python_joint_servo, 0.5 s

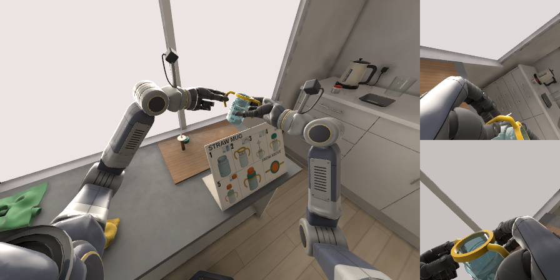R joints 15 49 -19 102 54 -68 67, 562 -17 400, 11 97 -20, 99 -11 2, 53, tips 15 13 124, 21 82 125, 4 82 125, -12 80 121, -27 78 109. L joints 34 69 -43 101 60 -67 103, 575 44 426, 23 -95 -20, -93 -27 25, 4, tips 15 -38 124, 23 -57 126, 6 -57 125, -9 -40 59, -21 -40 53. Torso joints 535. Base. Head 10 40. Camera 118 14 626, 75 13 -65, 17 -99 0
right.servo_j([0.256, 0.858, -0.331, 1.778, 0.940, -1.190, 1.171])
right.gripper.move(0.053)
right.move_thumb(0.015, 0.013, 0.124)
right.move_index(0.021, 0.082, 0.125)
right.move_middle(0.004, 0.082, 0.125)
right.move_ring(-0.012, 0.080, 0.121)
right.move_little(-0.027, 0.078, 0.109)
left.servo_j([0.585, 1.212, -0.747, 1.761, 1.043, -1.162, 1.796])
left.gripper.move(0.004)
left.move_thumb(0.015, -0.038, 0.124)
left.move_index(0.023, -0.057, 0.126)
left.move_middle(0.006, -0.057, 0.125)
left.move_ring(-0.009, -0.040, 0.059)
left.move_little(-0.021, -0.040, 0.053)
torso.move(0.535)
base.move(0.000, 0.000, 0.000)
head.move(0.167, 0.701)

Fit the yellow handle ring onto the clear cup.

right.servo_j([0.255, 0.862, -0.331, 1.778, 0.941, -1.192, 1.174])
right.gripper.move(0.038)
right.move_thumb(0.017, 0.038, 0.120)
right.move_index(0.020, 0.068, 0.124)
right.move_middle(0.005, 0.073, 0.123)
right.move_ring(-0.012, 0.078, 0.121)
left.servo_j([0.596, 1.117, -0.744, 1.732, 1.099, -0.924, 1.449])
left.gripper.move(0.000)
left.move_thumb(0.016, -0.048, 0.121)
left.move_index(0.023, -0.053, 0.124)
left.move_middle(0.006, -0.053, 0.123)
left.move_ring(-0.010, -0.042, 0.056)
left.move_little(-0.021, -0.041, 0.052)
torso.move(0.534)
head.move(0.164, 0.701)
